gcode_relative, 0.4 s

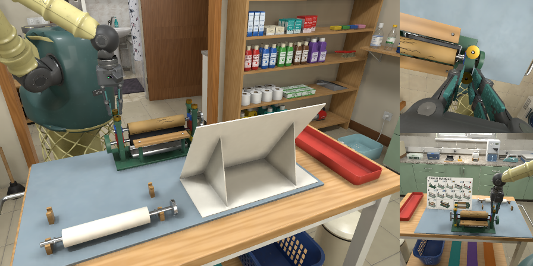R 599 -192 1067, 0 -1 -100, -54 -84 1, 20. Base. Camera 1389 -724 1439, -54 70 -46, 79 61 0

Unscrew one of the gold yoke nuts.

G91 G1 X0.2 Y0.4 Z0.3 A0.5 B-0.1 C51.1 S17.6
